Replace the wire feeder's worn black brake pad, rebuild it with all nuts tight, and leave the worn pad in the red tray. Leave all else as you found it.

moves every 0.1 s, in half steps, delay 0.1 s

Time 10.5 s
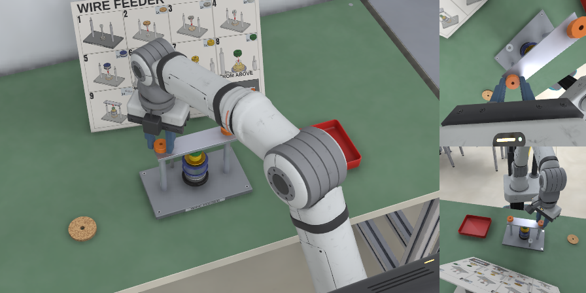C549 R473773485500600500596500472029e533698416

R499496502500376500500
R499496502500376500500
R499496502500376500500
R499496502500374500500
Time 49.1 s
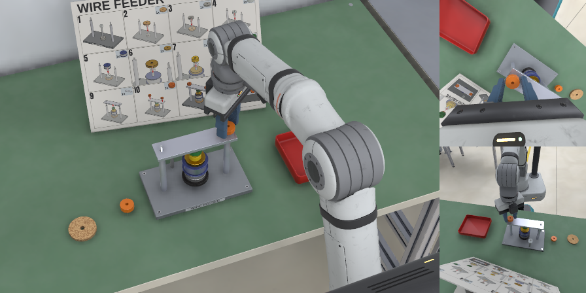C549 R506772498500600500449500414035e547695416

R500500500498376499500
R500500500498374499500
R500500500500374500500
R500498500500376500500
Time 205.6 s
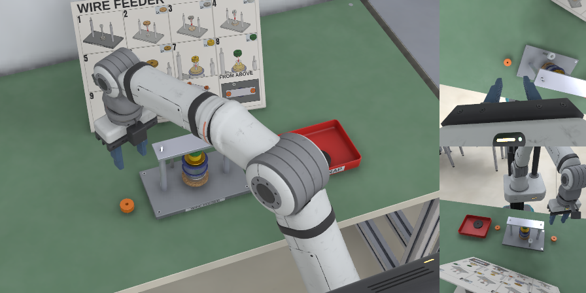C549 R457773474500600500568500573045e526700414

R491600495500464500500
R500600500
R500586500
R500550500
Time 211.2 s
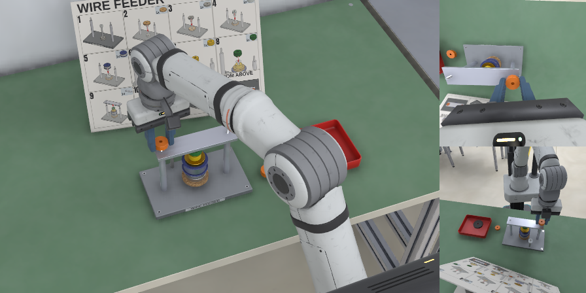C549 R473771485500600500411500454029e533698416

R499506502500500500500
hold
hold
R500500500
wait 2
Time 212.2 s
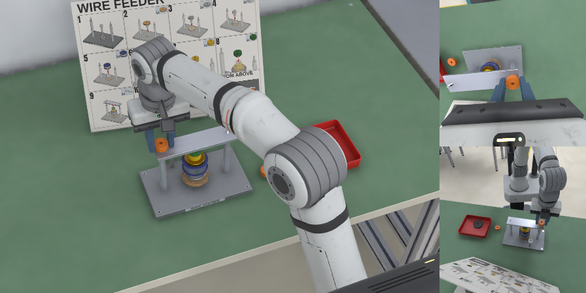C549 R473772485500600500403500475029e533698416

R501502503500624500500
R501502503500626500500
R501502503500626500500
R502502501500626500500
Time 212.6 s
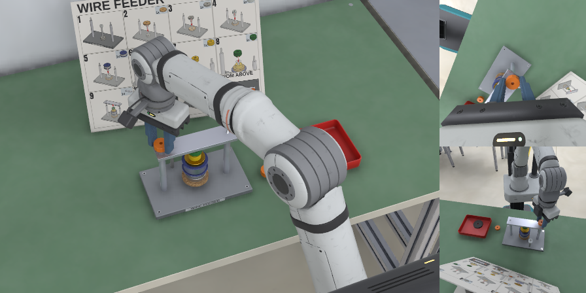C549 R473772485500600500413500550029e533699416

R502502501500626500500
R502504501500626500500
R500504500500624500500
R500504500500624500500
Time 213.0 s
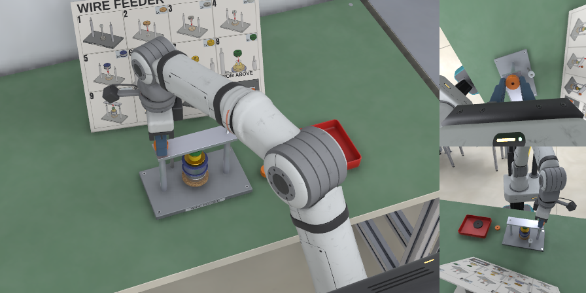C549 R473772485500600500496500600029e533698416

R500504500500626500500
R500504500500626500500
R500504500500626500500
R500504500500626500500
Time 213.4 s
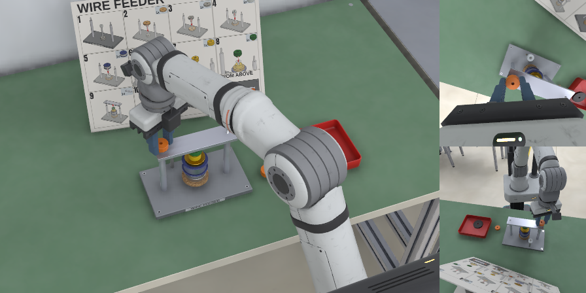C549 R473772485500600500575500566029e533698416

R500504500500626500500
R500504500500624500500
R500504500500624500500
R499504502500626500500
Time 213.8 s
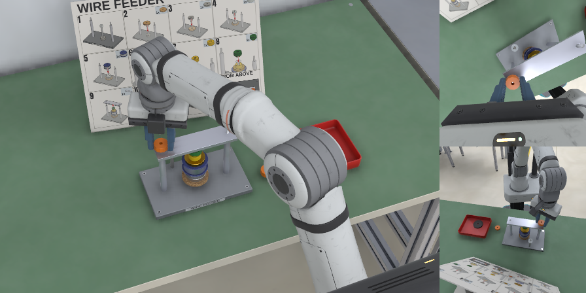C549 R473772485500600500599500483029e533698416

R499504502500626500500
R499504502500626500500
R499504502500626500500
R499504502500626500500
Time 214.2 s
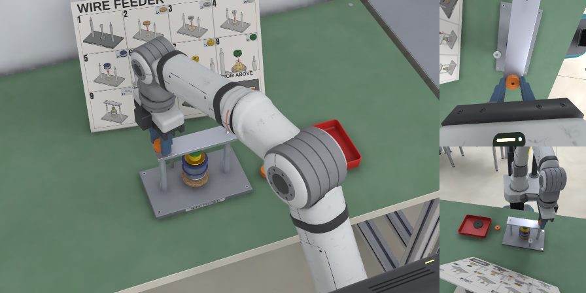C549 R473772485500600500548500412029e533699416

R499504502500626500500
R499504502500624500500
R499504502500616500500
R499504502500576500500
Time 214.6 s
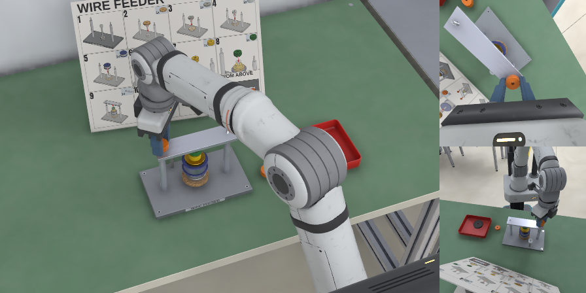C549 R473772485500600500463500407029e533699416

R499504502500532500500
hold
hold
R499502502500450500510
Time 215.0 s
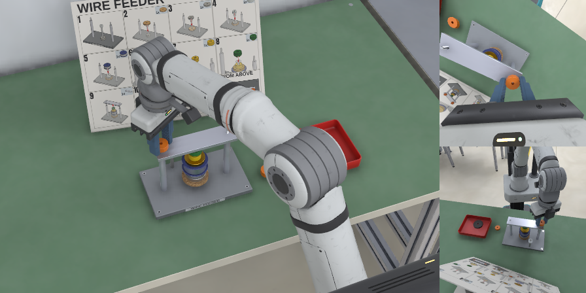C549 R473772485500600500442500419029e533699416

R499500502500400500508
R499500502500376500500
R500500500500374500500
R501500498500374500500
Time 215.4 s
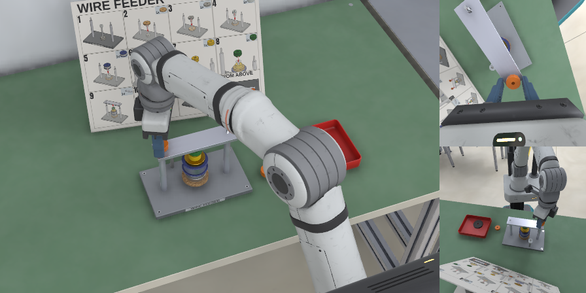C549 R473773485500600500505500400037e533699416

R500500500500374500500
R500500500500376500500
R500500500500376500500
R501498498500376500500
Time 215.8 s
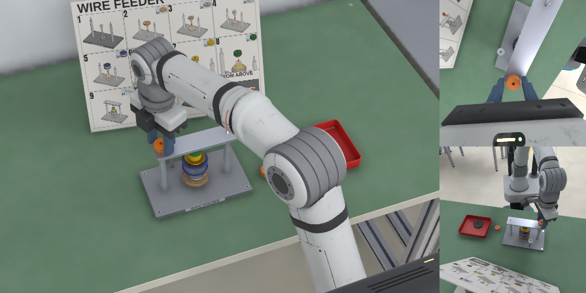C549 R473773485500600500581500441037e533699416

R500498500498376499500
R500500500498376499500
R500500500500374500500
R502500501499374502500
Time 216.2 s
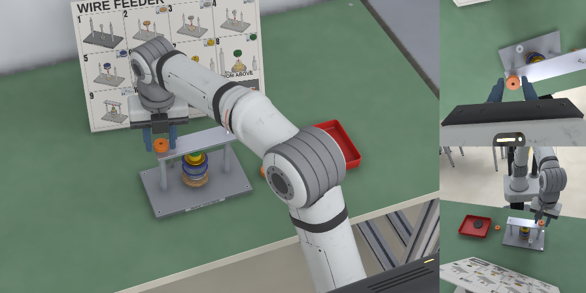C549 R473773485500600499596500527037e533699416

R500498500500376500500
R500500500500376500500
R500500500500376500500
R503500499500376500500
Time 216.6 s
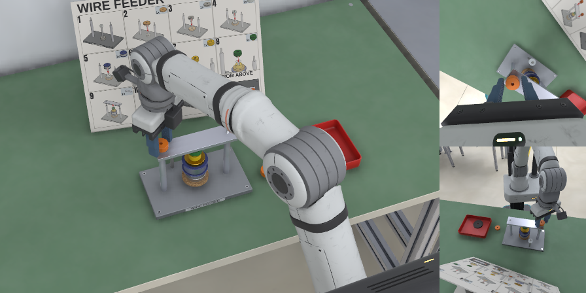C549 R473772485500600499549500587037e533699416

R500500500500376500500
R498500499500376500500
R500500500500376500500
R500500500500374500500
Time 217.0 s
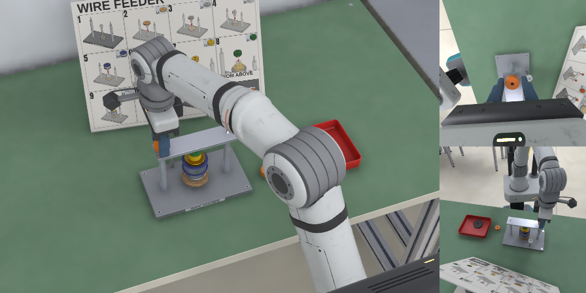C549 R473772485500600499463501593037e533699416

R500498500499374502500
R500500500499376502500
R502500501502376501500
R501500498502376501500
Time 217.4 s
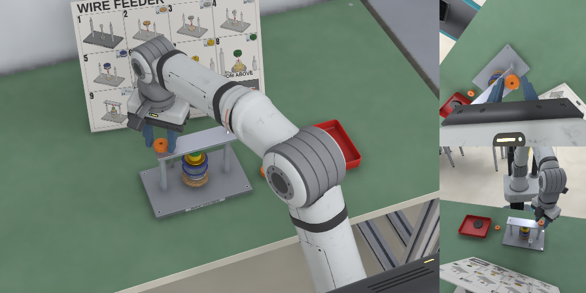C549 R473773485500600499402500519037e533699416

R501498498500384500500
R500500500500424500500
hold
hold
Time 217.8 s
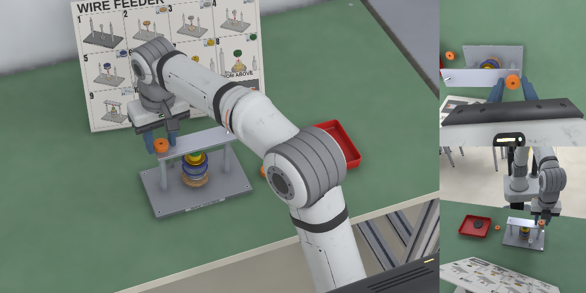C549 R473773485500600500411500454037e533699416

hold
R500500500500550500481
R500500500500600500500
R500500500500622500500
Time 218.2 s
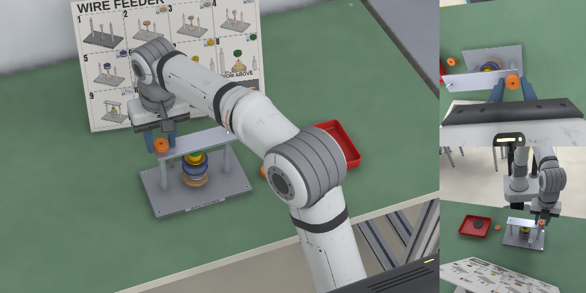C549 R473773485500600500403500475030e533699416

R500500500500624500500
R500500500500624500500
R500500500500626500500
R500500500500626500500
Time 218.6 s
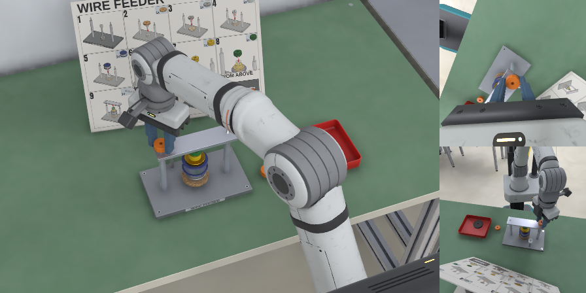C549 R473773485500600500419500559029e533699416

R498500499500624500500
R497500501500624500500
R497500501500624500500
R497500501500626500500
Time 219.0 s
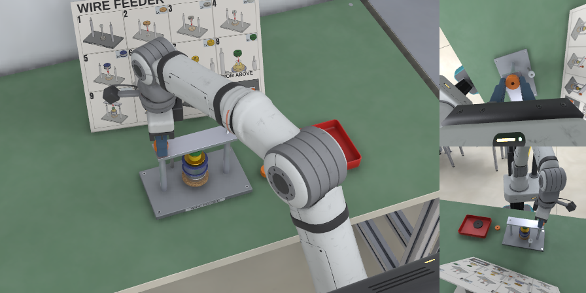C549 R473773485500600500496500600029e533699416

R499500502500626500500
R499500502500624500500
R499500502500624500500
R499500502500624500500
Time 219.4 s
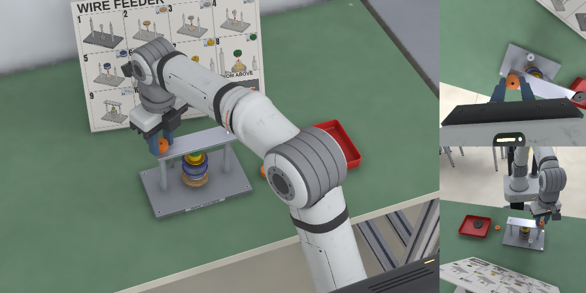C549 R473773485500600500568500574029e533699416

R499500502500624500500
R499500502500626500500
R499500502500626500500
R501500503500624500500
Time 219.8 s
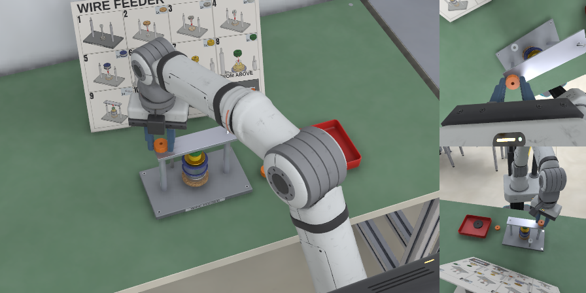C549 R473773485500600500598500482029e533699416

R501500503500624500500
R501500503500624500500
R501500503500626500500
R501500503500626500500
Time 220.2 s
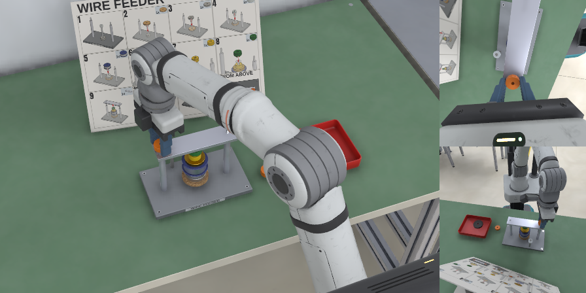C549 R473773485500600500548500412029e533699416

R501500503500624500500
R502500501500624500500
R502500501500616500500
R502500501500576500500
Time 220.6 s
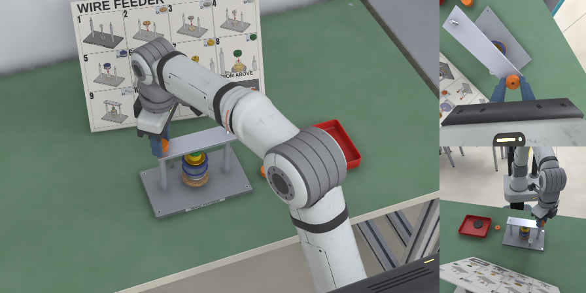C549 R473773485500600500462500407029e533699416

hold
hold
R500500500500500500500
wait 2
R500500500500450500510
